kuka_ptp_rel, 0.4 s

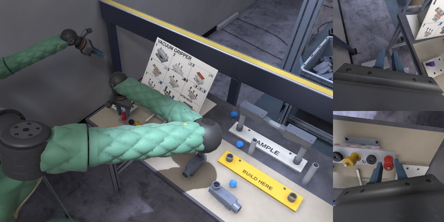R joints 71 45 -92 121 -110 83 -111, 614 -128 101, 1 0 -100, -13 99 0, 34. L joints 39 41 -40 99 -123 59 -3, 898 222 158, 55 -45 -70, -62 -78 1, 19. Torso joints 745. Camera -143 -794 1153, 60 34 -72, 49 -87 0

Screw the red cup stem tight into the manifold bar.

R: PTP_REL {A1 -0.05, A2 -0.02, A3 -0.02, A4 -0.07, A5 -0.02, A6 -0.05, A7 -0.16}
R: GRIP(0.0)
